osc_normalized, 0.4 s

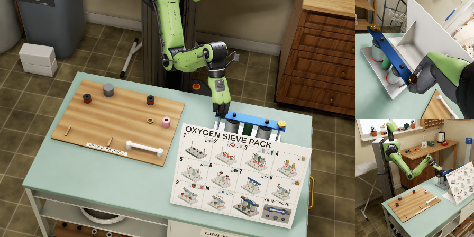R 585 -270 150, 0 0 -100, 91 -41 0, 20, tips 16 22 124, 15 70 126, 6 44 70, -10 41 62. Base. Camera 1390 -1109 1500, -49 39 -78, 58 81 4

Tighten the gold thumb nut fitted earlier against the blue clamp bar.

[0.000, 0.000, 0.000, 0.000, 0.000, 0.000, 0.49, -0.006, -0.019, -0.001, 0.001, 0.024, 0.001, 0.000, -0.006, 0.019, 0.000, -0.006, 0.026, 0.000, 0.000, 0.000]
